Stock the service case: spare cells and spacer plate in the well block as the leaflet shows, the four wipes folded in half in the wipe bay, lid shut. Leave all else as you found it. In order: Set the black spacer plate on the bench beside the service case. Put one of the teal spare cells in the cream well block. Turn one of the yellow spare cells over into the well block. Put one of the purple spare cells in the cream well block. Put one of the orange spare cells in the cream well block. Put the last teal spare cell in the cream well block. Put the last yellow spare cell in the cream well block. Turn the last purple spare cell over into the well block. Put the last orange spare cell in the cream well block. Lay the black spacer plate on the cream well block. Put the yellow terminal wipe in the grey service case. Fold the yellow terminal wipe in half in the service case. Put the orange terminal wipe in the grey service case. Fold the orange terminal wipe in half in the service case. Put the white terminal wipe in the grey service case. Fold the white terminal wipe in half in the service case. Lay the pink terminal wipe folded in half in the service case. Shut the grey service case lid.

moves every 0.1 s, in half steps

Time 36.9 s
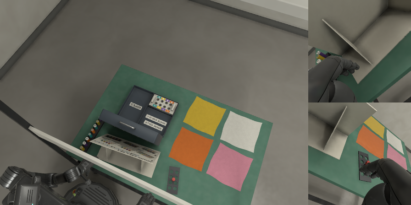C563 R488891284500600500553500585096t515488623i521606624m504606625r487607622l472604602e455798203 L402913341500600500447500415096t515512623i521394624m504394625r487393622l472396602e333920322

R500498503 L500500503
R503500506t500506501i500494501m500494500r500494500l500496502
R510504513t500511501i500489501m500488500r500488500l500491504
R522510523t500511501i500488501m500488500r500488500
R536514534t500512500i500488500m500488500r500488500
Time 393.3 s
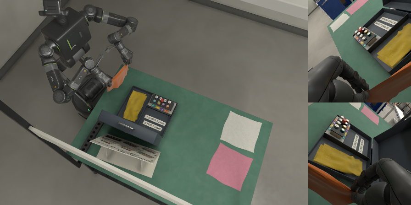C563 R420886486501600499582499442000t517539624i525552626m506551625r489543556l478542551e346873454 L451886532498600496418501557000t517465624i525452625m507453625r490457556l478458551e457872616

R499498501
hold
hold
hold
hold
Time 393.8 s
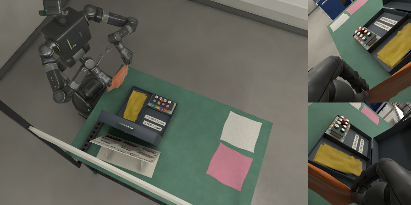C563 R420886486501600499582499442000t517539624i525552626m506551625r489543556l478542551e345873454 L451886532498600496418501557000t517465624i525452625m507453625r490457556l478458551e457872615

hold
hold
hold
hold
hold
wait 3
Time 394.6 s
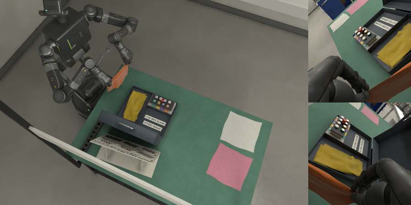C563 R420886486501600499582499442000t517539624i525552626m506551625r489543556l478542551e345873454 L451886532498600495418501557000t517465624i525452625m507453625r490457556l478458551e457872615

R503498494 L501498496
R510500485500498500500 L507498487500500497500
R521500471499496499500 L513500476500498497500
R530500456499494499500 L520500466500494497500
R539500445500492497500 L527500456499492499500
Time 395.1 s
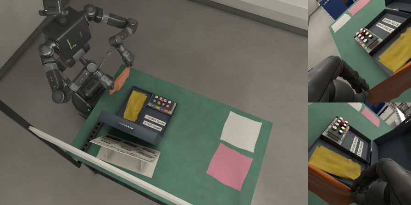C563 R426887479501600499584498445000t517539624i525552626m506551625r489543556l478542551e344872453 L456887525500600496416502555000t517465624i525452625m507453625r490457556l478458551e457872611

R544500437499492496500 L533500448497492497500
R547502434497490497500 L533502445497492497500
R547502434497490497500 L533502445497490497500
R549500435499492496500 L533502445497490497500
R549500435499492496500 L532502447499490496500
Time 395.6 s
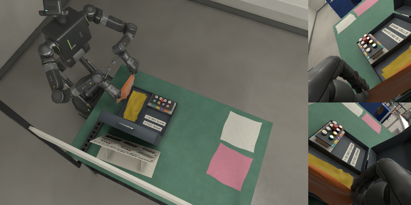C563 R439888461504600498588496453000t517539624i525552626m506551625r489543556l478542551e345870452 L465888510502600494412504547000t517465624i525452625m507453625r490457556l478458551e456871598

R549500438499490496500 L533502448499492496500
R547500440496492496500e521484502 L534502449497492497500e495484458
R546500447496494496500e523482503 L536502454497494497500
R544500454499496496500 L537500458497496497500
R543502461499498496500 L539500465497498497500
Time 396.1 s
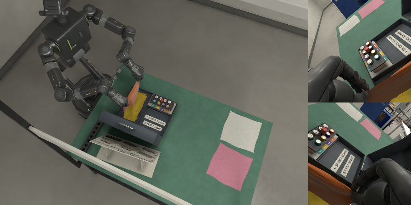C563 R452889446506600498591493458000t517539624i525552626m506551625r489543556l478542551e351866454 L475889496504600493409507542000t517465624i525452625m507453625r490457556l478458551e454867587

R541500465 L540502469497498497500
R541500468497500497500 L541502471
R540502469497500497500 L541502471499500496500
R537504472497500497500 L538502473
R531504478 L531506478497500497500
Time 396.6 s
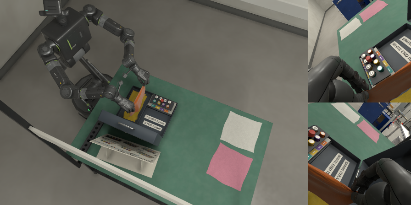C563 R463891437508600496591491459000t517539624i525552626m506551625r489543556l478542551e360863458 L486891487506600493409509541000t517465624i525452625m507453625r490457556l478458551e451864579

R524506482499500496500 L526508483497500497500
R517512489 L518510490
R511514494 L513514496
R509514497499500499500 L510516499499500499500
R507516499 L510516499
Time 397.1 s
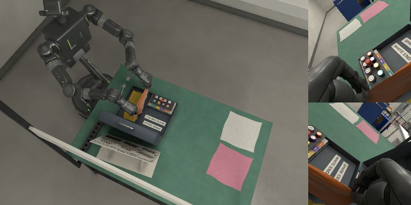C563 R468895434510599496590489459000t517539624i525552626m506551625r489543556l478542551e365863461 L491895485508599492410510541000t517465624i525452625m507453625r490457556l478458551e450864576

R507516499499500499500 L508516500499500499500
R506514497 L506514500
R504512499499500499500 L506512500499500499500
R503506500 L504508501
R500504500 L501504501
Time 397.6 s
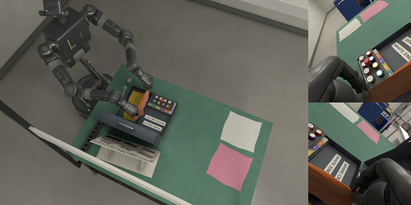C563 R470899433511599495590488459000t517539624i525552626m506551625r489543556l478542551e366864462 L492899484508599491410511541000t517465624i525452625m507453625r490457556l478458551e449866576

hold
hold
hold
hold
hold
